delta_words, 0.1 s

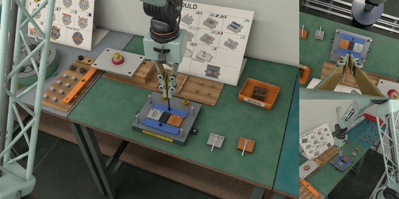R -2 758 776, 0 100 0, -95 0 32, 3. Base. Camera 1672, -7 72 70, 100 9 0

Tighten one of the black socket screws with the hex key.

R left 1 ccw 22 close 3 B500500500
